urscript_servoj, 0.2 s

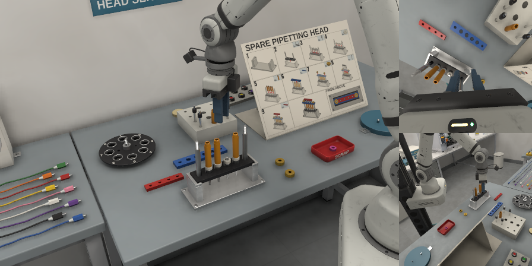R joints 28 20 112 0 48 -19, 479 -224 174, 1 0 -100, -16 -99 0, 27. Torso joints 484. Base. Camera 234 622 665, 29 -80 -52, -95 -31 -6
servoj([0.4912, 0.3508, 1.9528, 0.0030, 0.8305, -0.3367])
rq_move(192)
set_torso([0.484])
set_base([0.000, 0.000, 0.0000])

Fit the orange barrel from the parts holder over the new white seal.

servoj([0.5399, 0.4279, 1.8563, -0.0002, 0.8485, 0.1142])
rq_move(189)
set_base([0.000, 0.000, -0.0004])
